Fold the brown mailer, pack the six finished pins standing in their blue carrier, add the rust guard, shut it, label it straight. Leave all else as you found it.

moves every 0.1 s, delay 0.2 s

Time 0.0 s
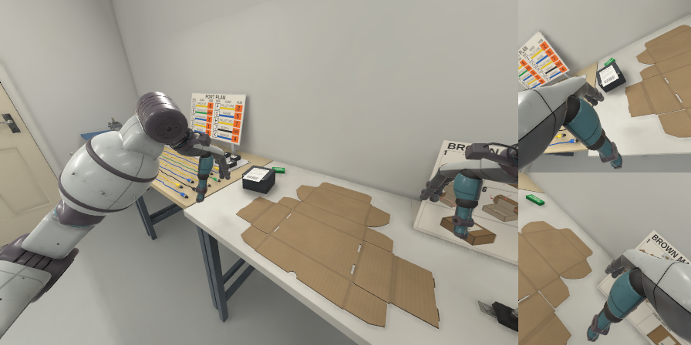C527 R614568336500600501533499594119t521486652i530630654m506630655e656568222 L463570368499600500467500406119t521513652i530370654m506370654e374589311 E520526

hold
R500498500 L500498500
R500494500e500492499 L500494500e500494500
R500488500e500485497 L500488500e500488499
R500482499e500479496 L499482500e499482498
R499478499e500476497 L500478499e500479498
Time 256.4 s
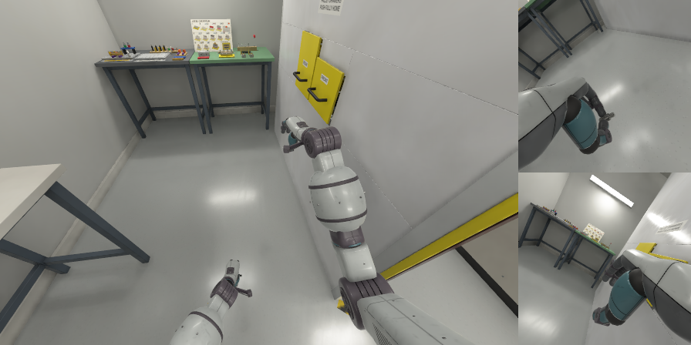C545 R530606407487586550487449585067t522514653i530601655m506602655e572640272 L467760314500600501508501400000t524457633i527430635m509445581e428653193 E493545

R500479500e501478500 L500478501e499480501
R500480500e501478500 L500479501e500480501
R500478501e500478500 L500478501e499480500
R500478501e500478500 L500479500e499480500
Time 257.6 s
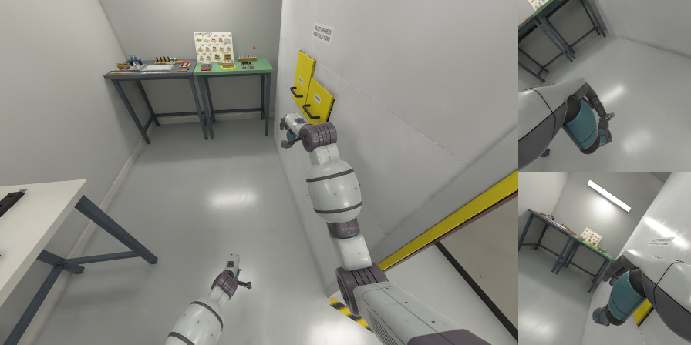C545 R529606414487586550487449585067t522514653i530601655m506602655e572640279 L466760321500600501508501400000t524457633i527430635m509445581e427655200 E493545

R500477500e501474497 L500478501e500476501
R500477500e501474497 L500478500e500476501
R500479499e501474496 L500478499e500476501
R500483499e501475494 L500481498e502476501
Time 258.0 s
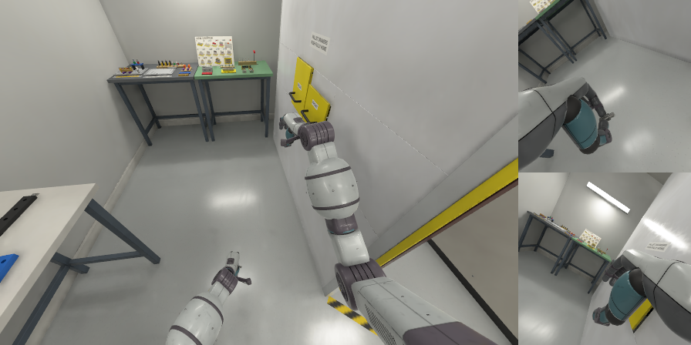C545 R528607418487586550487448585067t522514653i530601655m506602655e572640281 L466762325500600501508501400000t524457633i527430635m509445581e426656204 E493545

R500486500e500475492 L500485498e503476502
R500490500e500479493 L500489498e503480503
R500495500e501486495 L501493497499500500500e502486501
R500500499499500500500e501494497 L501498495e501494499
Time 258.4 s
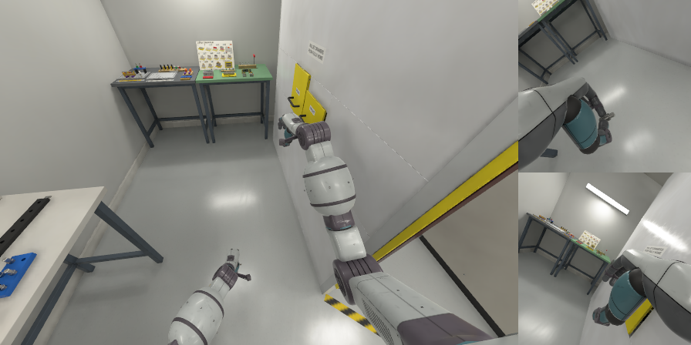C545 R528611423487586550487449585067t522514653i530601655m506602655e571641284 L465765330500600501508501400000t524457633i527430635m509445581e427657211 E493545

R500501499 L501499498
R500499500 L500499500
hold
hold
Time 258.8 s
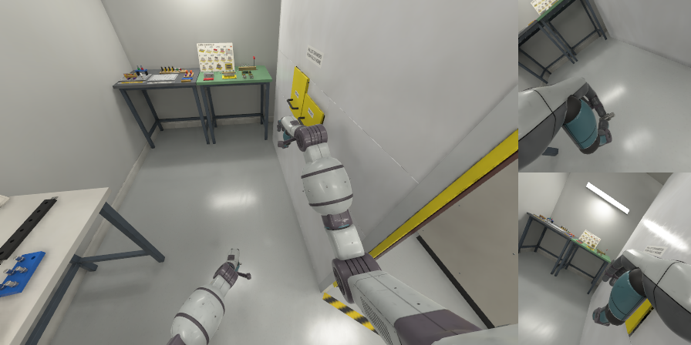C545 R527615424487586549487449585067t522514653i530601655m506602655e571642284 L465768330500600500508500400000t524457633i527430635m509445581e427658212 E493545

hold
L499477506502503503500
L499454510505506507500
L499441514507507508500
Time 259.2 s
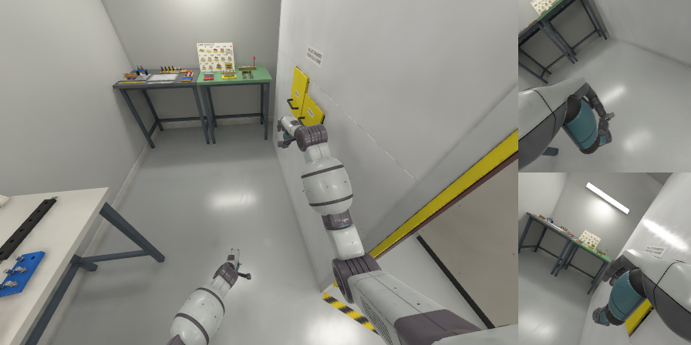C545 R527614424487586549487449585067t522514653i530601655m506602655e571642284 L465767330500600500508500400000t524457633i527430635m509445581e426658211 E493545

L499444512507507508500e479495494
L498443513506507508500
L498443513506507509500
L498443513506508509500
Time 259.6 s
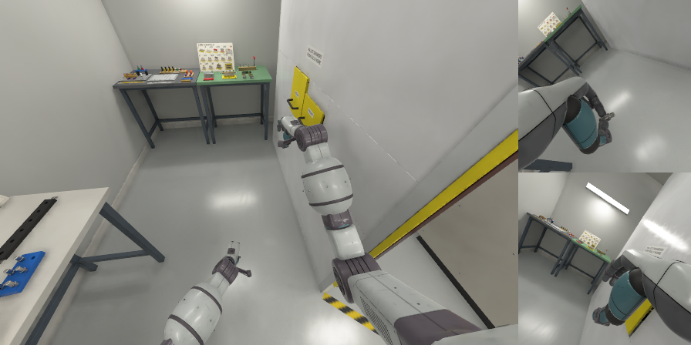C545 R527614425487586549487449585067t522514653i530601655m506602655e571642285 L464745336489599510498509400000t524457633i527430635m509445581e418656208 E493545

L498444512507508508500
L497443513507507508500e479493507
L499444512506507508500e480493509
L499444512506507509500e481493511
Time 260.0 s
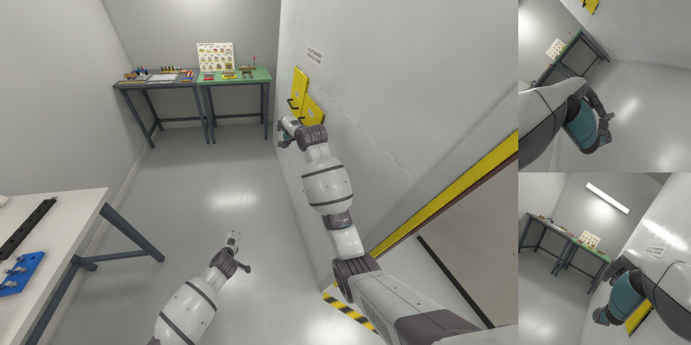C545 R527614425487586549487449585067t522514653i530601655m506602655e571642285 L463721341479596520486518403000t524457633i527430635m509445581e410654208 E493545

L499444511506507508500e482493511
L499444510506507508500e482492513
L499444510507507508500e482492514
L500444509507507508500e483492516
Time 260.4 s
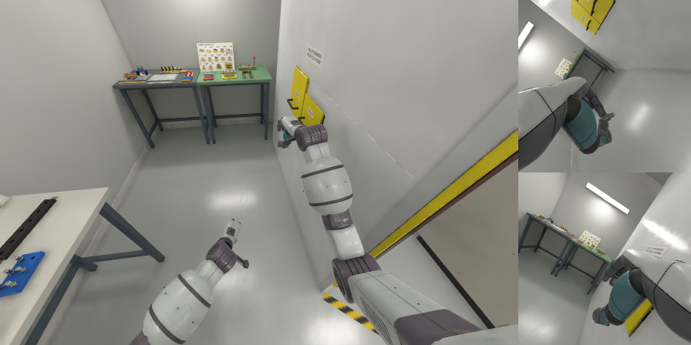C545 R527614424487586549487449585067t522514653i530601655m506602655e571642285 L462698346471590531474524406000t524457633i527430635m509445581e402651213 E493545

L500444508506506508500e484492517
L500443508506506508500
L500444507506507508500
L500445506506507508500
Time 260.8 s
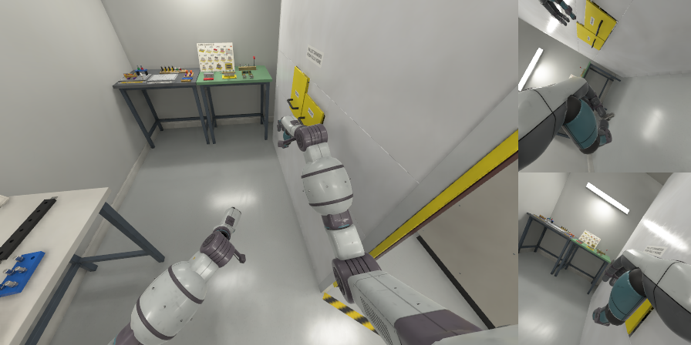C545 R527614424487586549487449585067t522514653i530601655m506602655e572642285 L462677350465584541463528411000t524457633i527430635m509445581e397648218 E493545

L501443507506506508500e485489524
L501444506506506508500
L501443506506507507500
L502444505506507507500
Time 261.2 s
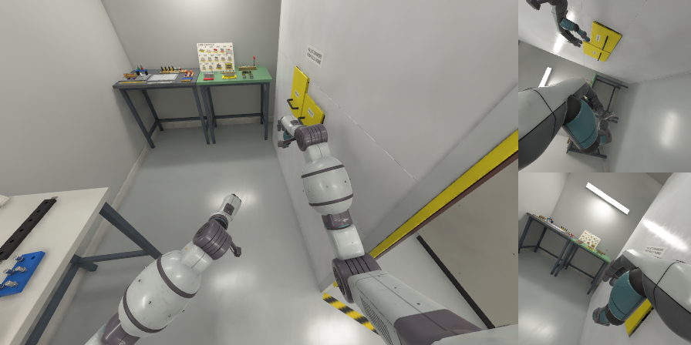C545 R527614425487586549487449585067t522514653i530601655m506602655e571642285 L462651353459574553451531419000t524457633i527430635m509445581e390643228 E493545

L501444506506506508500e487485529
L501444506506506508500
L500443506506507508500
L501444506506507508500
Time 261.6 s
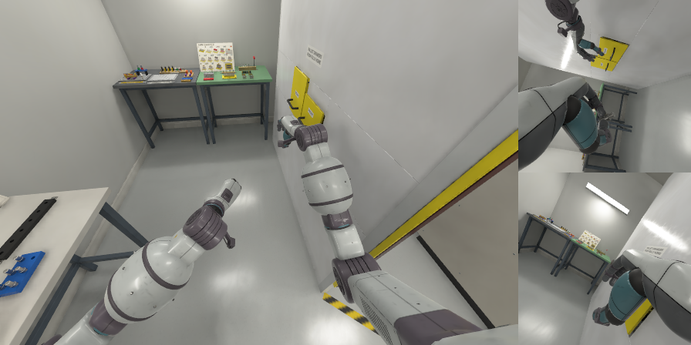C545 R527614425487586549487449585067t522514653i530601655m506602655e571642285 L463628356457565563440531426000t524457633i527430635m509445581e384637240 E493545

L500448506505506507500
L501466504503504504500e493486521
Le495493508
L500499500
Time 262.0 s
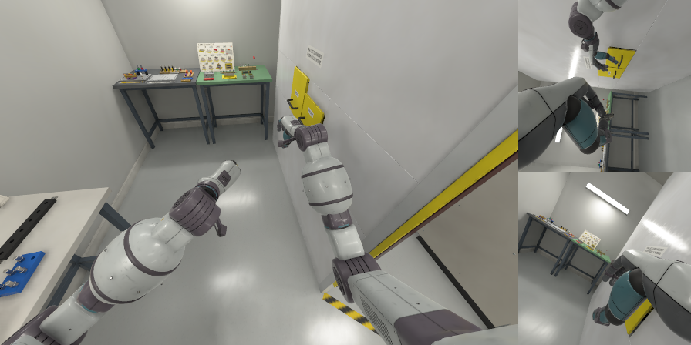C545 R527614425487586549487449585067t522514653i530601655m506602655e571642285 L463605359457555571430530435000t524457633i527430635m509445581e381630251 E493545

hold
hold
hold
B500500502
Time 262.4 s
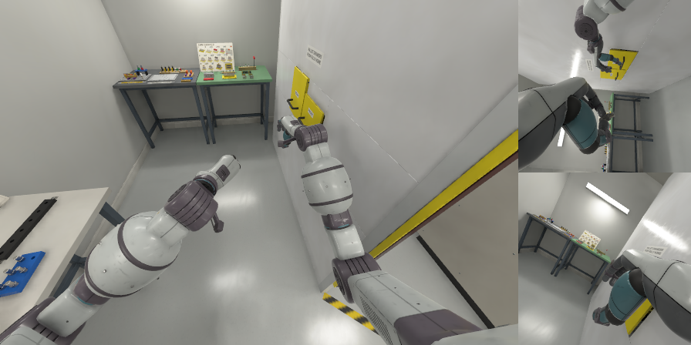C545 R527614425487586549487449585067t522514653i530601655m506602655e571642285 L463604359457555572430529435000t524457633i527430635m509445581e380630251 E493545

B502499507
B504498514
B506497522
B508496530
B510494538
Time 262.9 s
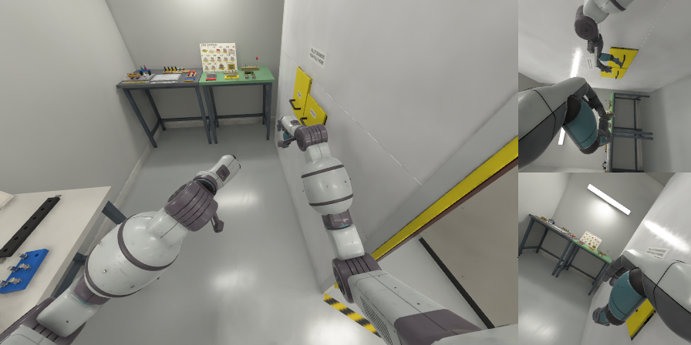C545 R527614425487586549487449585067t522514653i530601655m506602655e571642285 L463604359457555572430530435000t524457633i527430635m509445581e380630251 E493545

B512493545
B513493551
B515492557
B517491563
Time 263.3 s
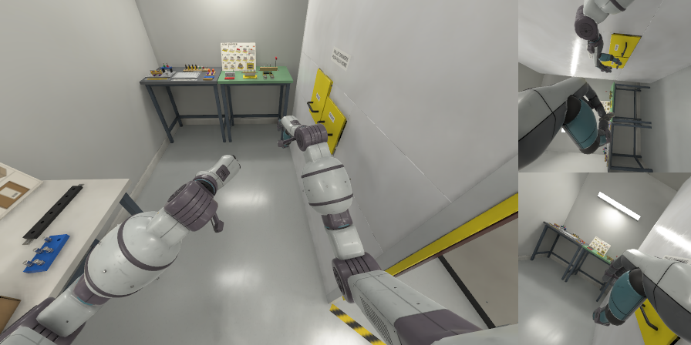C545 R527614425487586549487449585067t522514653i530601655m506602655e570642287 L463604359457555572430530435000t524457633i527430635m509445581e379630249 E493545

B518491569
B519491574
B521490578
B522489581
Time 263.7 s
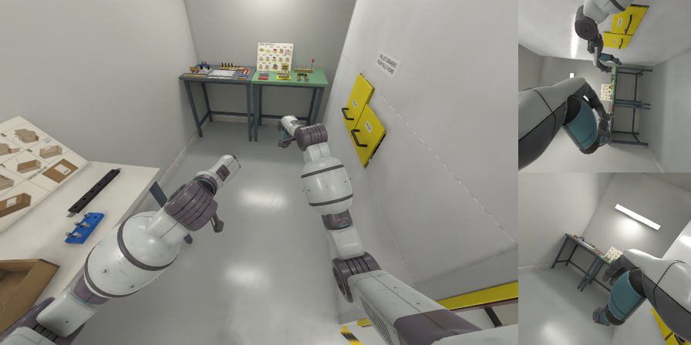C545 R527614425487586549487449585067t522514653i530601655m506602655e569642288 L463604359457555572430529435000t524457633i527430635m509445581e379630248 E493545

B523489584
B523489587
L500500500501499500500 B523489588
B523488589
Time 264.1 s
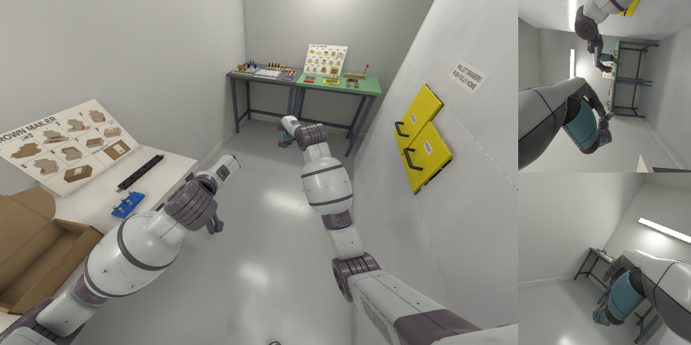C545 R527614425487586549487449585067t522514653i530601655m506602655e569642288 L463604359457555572430530435000t524457633i527430635m509445581e379630248 E493545

B524488589
B524488589
B523489587
B523489585
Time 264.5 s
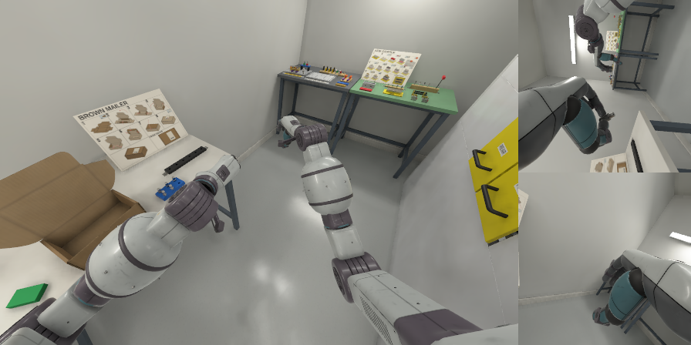C545 R527614425487586549487449585067t522514653i530601655m506602655e571642285 L463604359457555572430530435000t524457633i527430635m509445581e380630251 E493545

B522490582
B521490579
B520490574
B518490570
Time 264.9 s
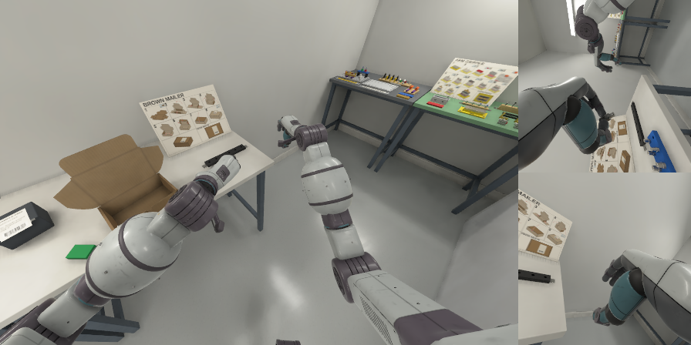C545 R527614425487586549487449585067t522514653i530601655m506602655e570642288 L463604359457555572430530435000t524457633i527430635m509445581e380630248 E493545

B517491565
B515492559
Lt502496498 B514493553
B512494546
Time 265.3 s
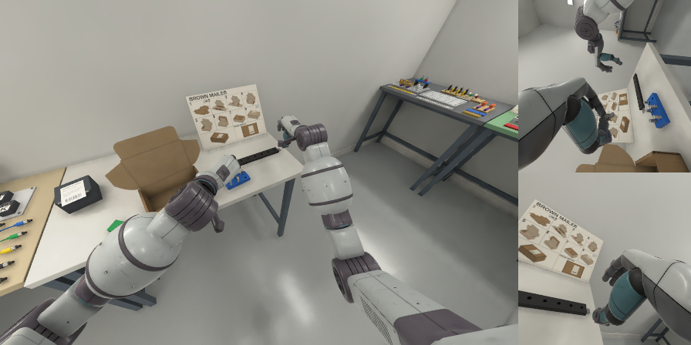C545 R527614425487586549487449585067t522514653i530601655m506602655e571642285 L463604359457555572430530435000t524457633i527430635m509445581e380630250 E493545

B511494539
B508495532
L501500499500500501500 B506496525
B504498517
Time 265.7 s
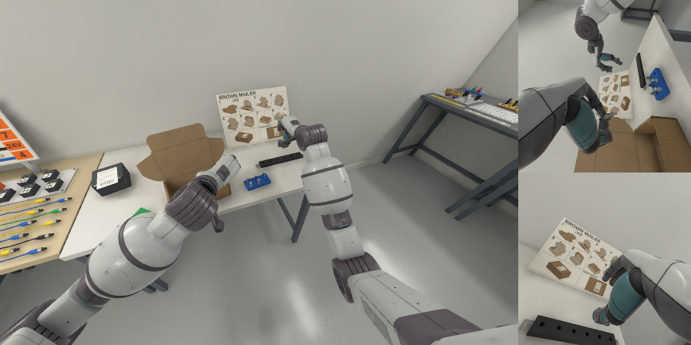C545 R527614425487586549487449585067t522514653i530601655m506602655e571642286 L463604359457555572430530435000t525457633i527430635m509445581e380630250 E493545

B503499508
hold
hold
hold
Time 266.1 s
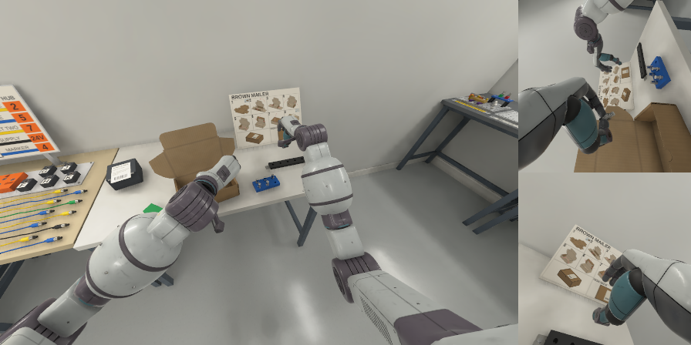C545 R527614425487586549487449585067t522514653i530601655m506602655e572642285 L463604359457554572430530435000t525457633i527430635m509445581e381630251 E493545

L500499500
hold
hold
hold
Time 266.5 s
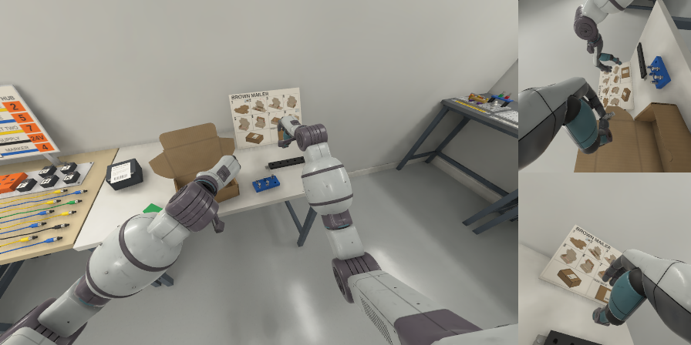C545 R527614425487586549487449585067t522514653i530601655m506602655e571642285 L463604359456554572430530435000t525457633i527430635m509445581e381630251 E493545

hold
R501501498 L503501501501500501500
R507505492497498499500 L519505509503502506500
R513510485493496497500 L537511518506505512500
R519512481491494496500 L549514524507506516500
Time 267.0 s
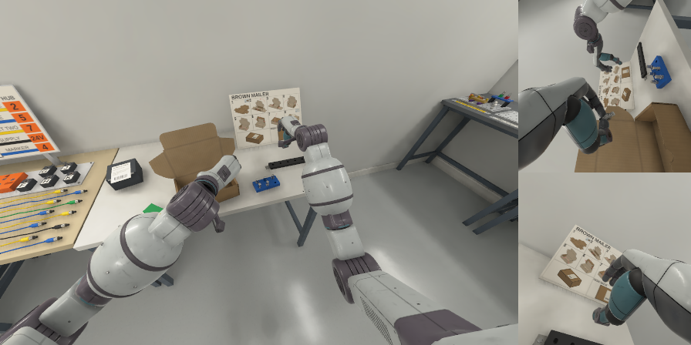C545 R528615423487587548486450586067t522514653i530601655m506602655e573642284 L466605360456552573428529436000t525457633i527430635m509445581e383631252 E493545

R519513480491494496500 L550515525508506517500e531505528
R518513479491494497500 L549514524508506517500
R516513479491494497500 L547514523508507516500
R517512479491494496500 L547515523508507516500t500497499
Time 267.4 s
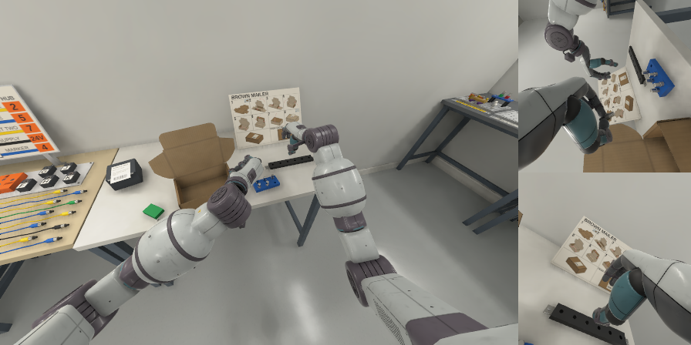C545 R535620415489592537477462589067t522514653i530601655m506602655e583641282 L484610371452533581418517445000t525457633i527430635m509445581e396634264 E493545

R518512480491495496500 L547515524508507516500e526497525
R518513480491495497500 L545518522507506515500e525496523
R516513481491495497500 L540520521506505513500
R510508487494496498500 L531523516504501508500
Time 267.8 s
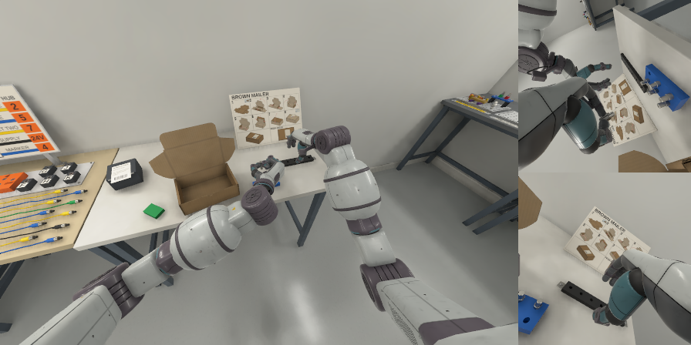C545 R542626406491596525469474591067t522514653i530601655m506602655e592640279 L504615381453513587412503453000t525457633i527430635m509445581e408633274 E493545

L522523511502498503500
R500500499 L517526508500496501500
L513525507500495500500
L509517504
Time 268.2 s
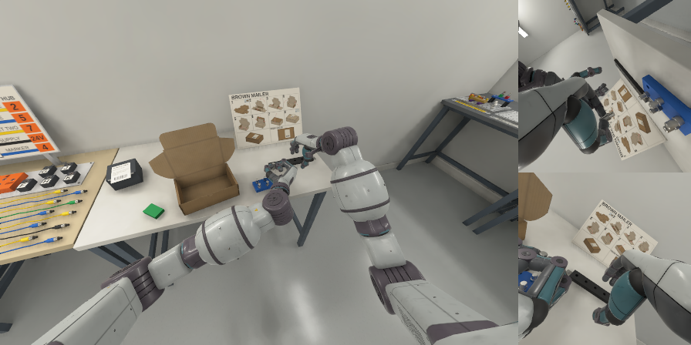C545 R545628402492598520465479591067t522514653i530601655m506602655e596639278 L514624386451506587413498451000t525457633i527430635m509445581e420636276 E493545

hold
hold
hold
hold
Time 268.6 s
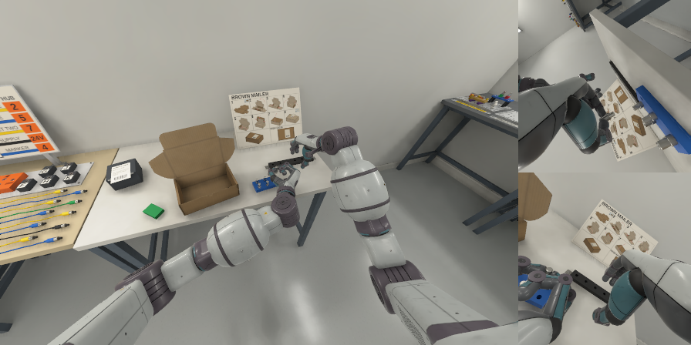C545 R545628402492598519465479591067t522514653i530601655m506602655e596639278 L516629387448506585414498448000t525457633i527430635m509445581e424638275 E493545

hold
L500510501502500500500e499501498
L500520501505500500500e499504494
L500527500506500501500
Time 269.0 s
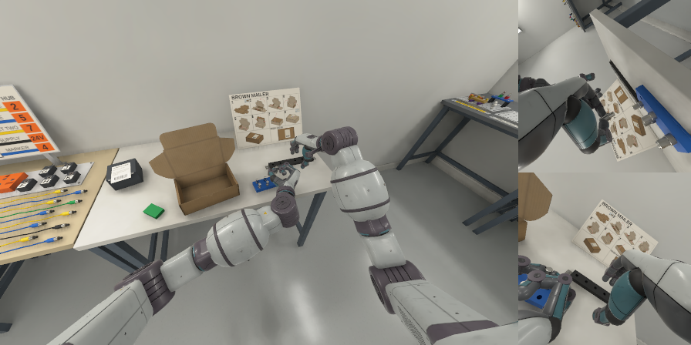C545 R545628402492598519465479591067t522514653i530601655m506602655e596639278 L516630387449505586414499449000t525457633i527430635m509445581e424638275 E493545

L501524500506500501500
L501520500
L500516500
L500514500
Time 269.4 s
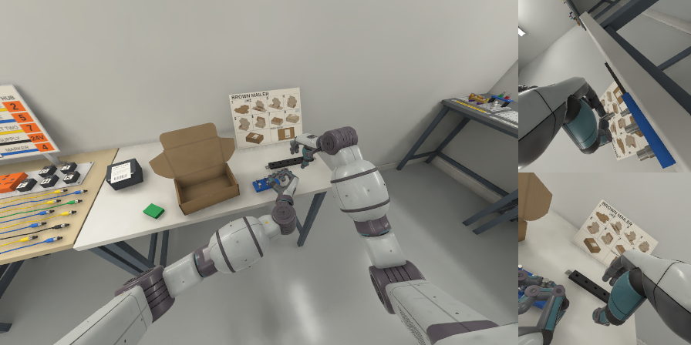C545 R545628402492598519465479591067t522514653i530601655m506602655e596639278 L517639387448499585414501448000t525457633i527430635m509445581e425641271 E493545

L499514500
L500509500
hold
hold
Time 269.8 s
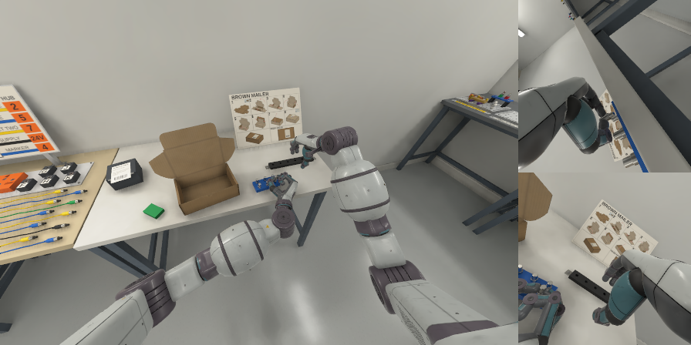C545 R545628402492598519465479591067t522514653i530601655m506602655e596639278 L516644388448498586414501448000t525457633i527430635m509445581e425642269 E493545

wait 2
L500501499
hold
L500502499
hold
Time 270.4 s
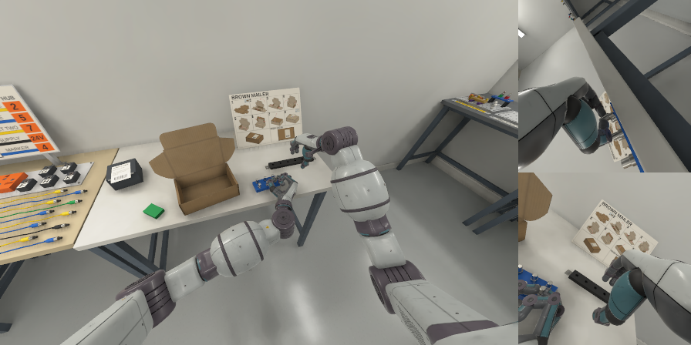C545 R545628402492598519465479591067t522514653i530601655m506602655e596639278 L517645387448499586414501448000t525457633i527430635m509445581e425642269 E493545

L500502500
L500502500
L500503500
L500503500
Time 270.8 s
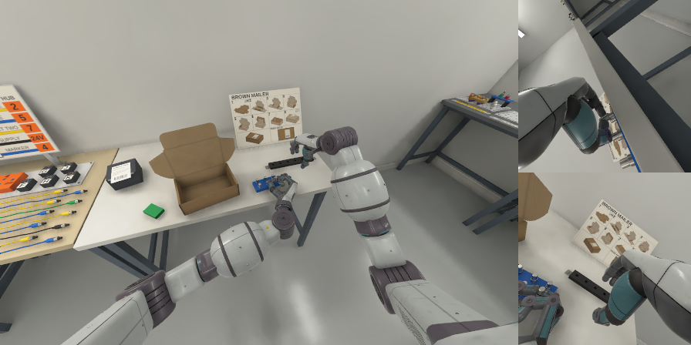C545 R545628402492598519465479591067t522514653i530601655m506602655e596639278 L516645387448499586414501448000t525457633i527430635m509445581e425642269 E493545

L500503500
L500500500
hold
hold
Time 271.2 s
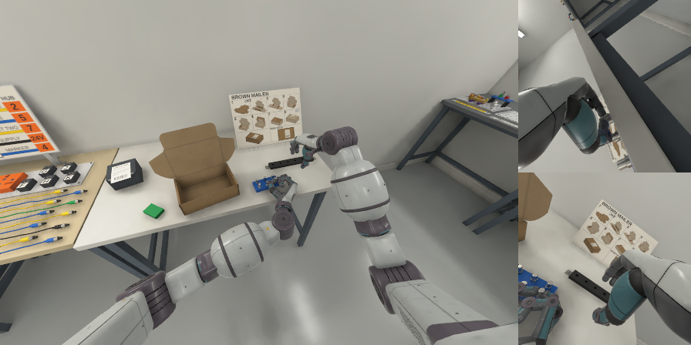C545 R545628402492598519465479591067t522514653i530601655m506602655e596639278 L517646387448499586414501448000t525457633i527430636m509445581e426642269 E493545

hold
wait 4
L500501500
L500502500
L500502500
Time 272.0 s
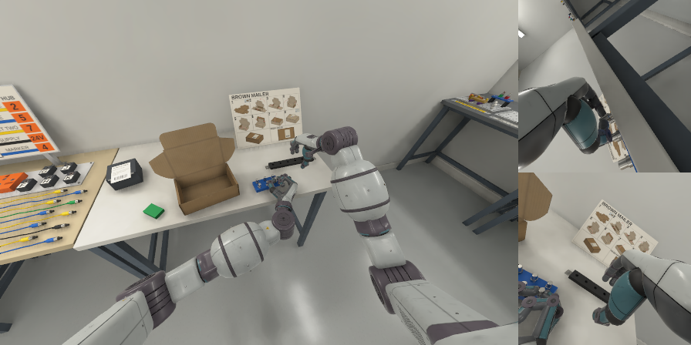C545 R545628402492598519465479591067t522514653i530601655m506602655e596639278 L517646387448499586414501448000t525457633i527430636m509445581e426642269 E493545

L500502500
L500503500
L500503500
L500503500
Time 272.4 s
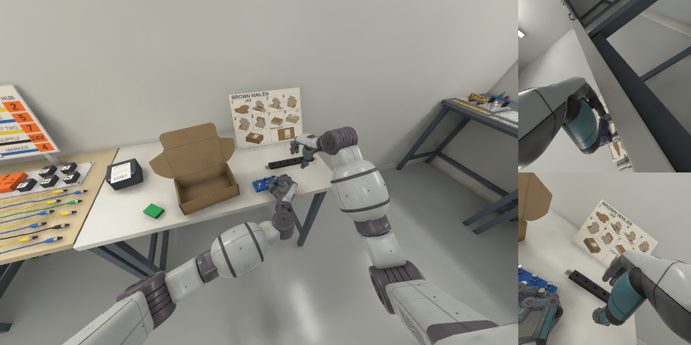C545 R545628402492598519465479591067t522514653i530601655m506602655e596639278 L517647387448499586414501448000t525457633i527430636m509445581e426642269 E493545

L500502500
L500502500
hold
hold
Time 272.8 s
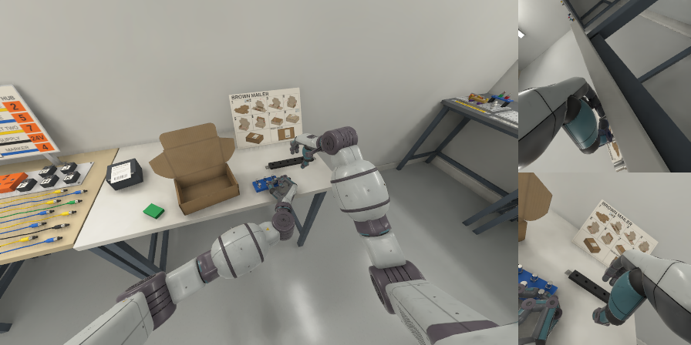C545 R545628402492598519465479591067t522514653i530601655m506602655e596639278 L517648387448499586414501448000t525457633i527430636m509445581e426643268 E493545

hold
Lt499499499i500502499
Lt499500500i500501500
Lt500501500i500499500
hold
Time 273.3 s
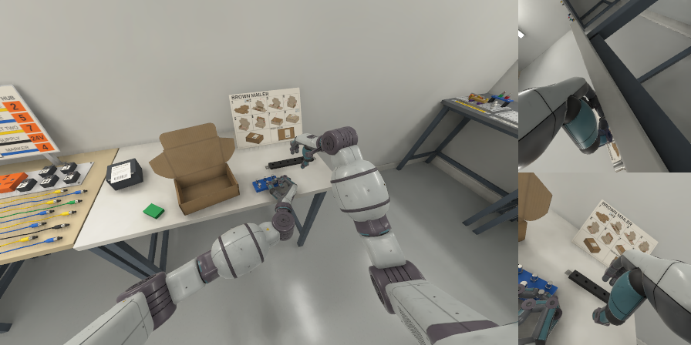C545 R545628402492598519465479591067t522514653i530601655m506602655e596639278 L517648387448499586414501448000t525458633i527430636m509445581e426643268 E493545

Lt501501500i500499500
Lt501502500i500498500
Lt500503500i499497500
hold
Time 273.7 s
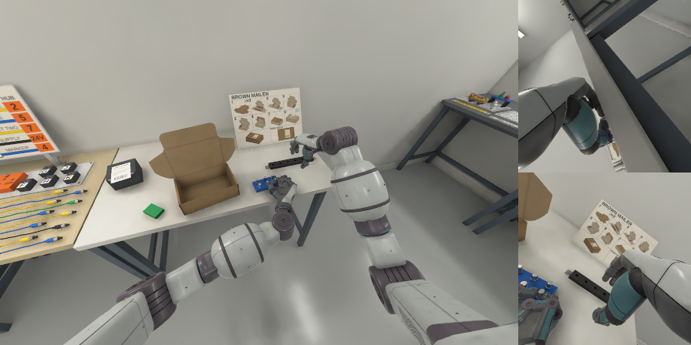C545 R545628402492598519465479591067t522514653i530601655m506602655e596639278 L517648387448499586414501448002t525459633i527428636m509445581e426643268 E493545

Lt499501500i499497500m500501505
Lt500499500m500500507
Lt500498500m500501509
Lm500500507
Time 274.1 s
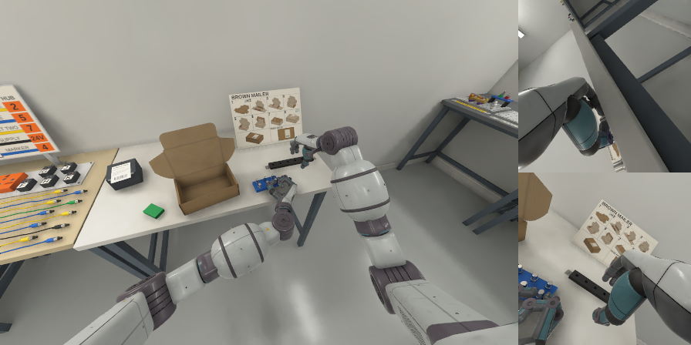C545 R545628402492598519465479591067t522514653i530601655m506602655e596639278 L517648387448499586414501448005t525461633i526425636m509446585e426643268 E493545

Lt499499500
Li500500499
hold
L500500499
L499499497
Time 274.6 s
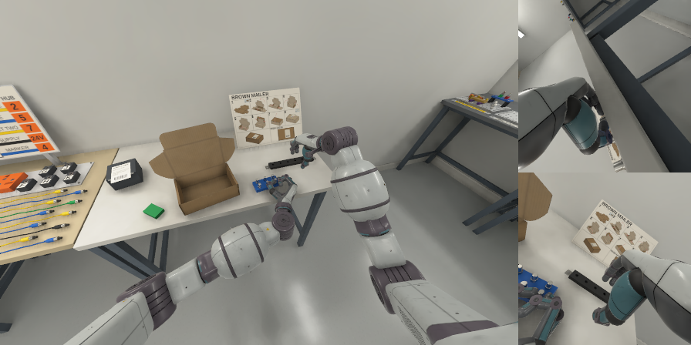C545 R545628402492598519465479591067t522514653i530601655m506602655e596639278 L517648387448499586414501448004t524459633i526424635m509446592e426643268 E493545

L499496497
L500491498m500500501
L500486500
L500484500
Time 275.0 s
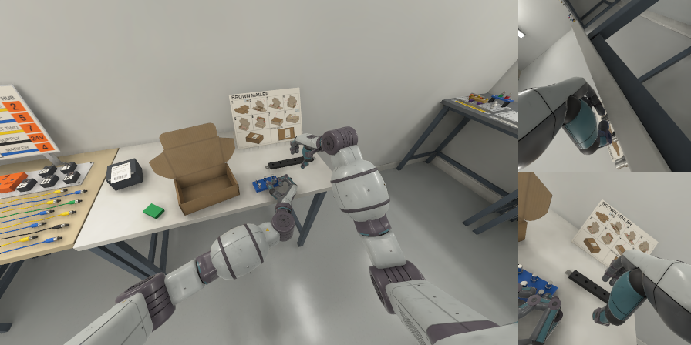C545 R545628402492598519465479591067t522514653i530601655m506602655e596639278 L516646386448499586414501448004t524459633i526424635m509446592e425643268 E493545

L498479499500500499500
L495473498498499497500e495496505
L489467496495498495500e492495505
L484464493492497492500e491495503
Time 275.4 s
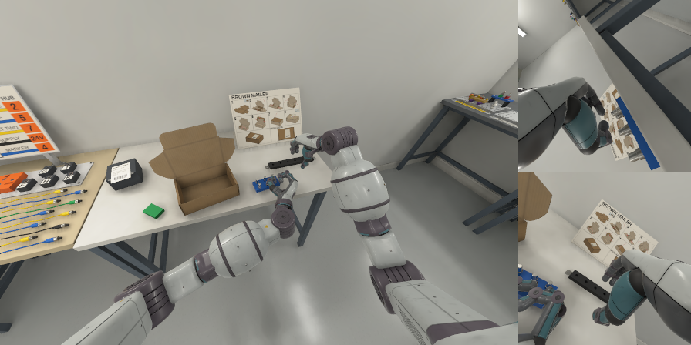C545 R545628402492598519465479591067t522514653i530601655m506602655e596639278 L515638386448500585415502448004t524459633i526424635m509446593e424642269 E493545

L479464491490496489500e492497502
L478463490489495488500e494497503
L482472492491496491500
L491484496495498495500
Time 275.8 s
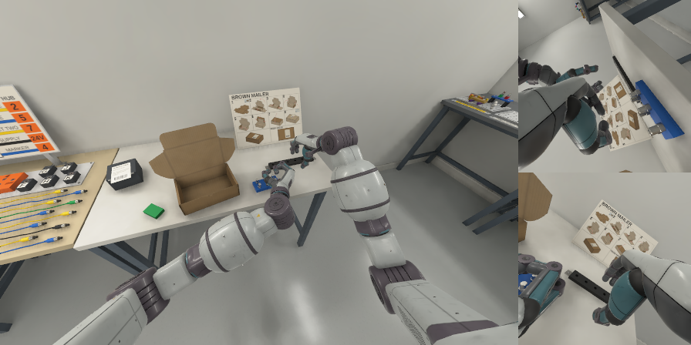C545 R545628402492598519465479591067t522514653i530601655m506602655e596639278 L509626383446516583417506444004t524459633i526424635m509446593e421640270 E493545

hold
hold
hold
hold
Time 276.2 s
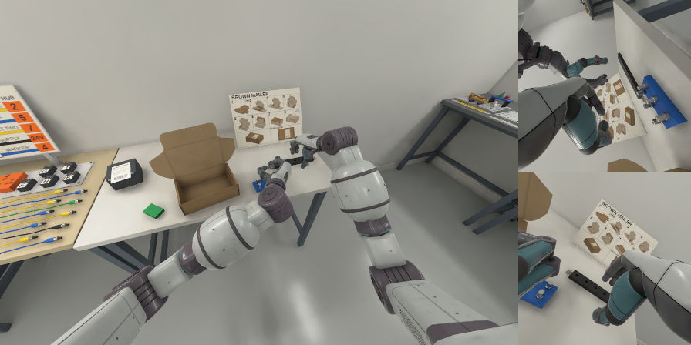C545 R545628402492598519465479591067t522514653i530601655m506602655e596639278 L505620381445525580419508442004t524459633i526424635m509446593e420639271 E493545

hold
B498504501
B495510503
B491517506
B488524508
